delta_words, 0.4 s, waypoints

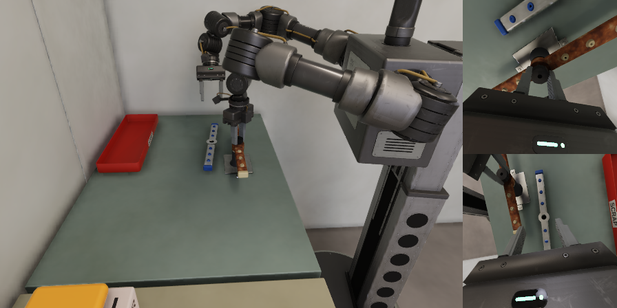R -74 397 1101, 3 87 -48, -100 0 -7, 61. L 28 485 924, 0 100 0, 65 0 76, 30. Base. Camera 1442, 0 51 86, 100 -1 0

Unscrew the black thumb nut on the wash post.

R right 0 L right 0 open 16 B500500500
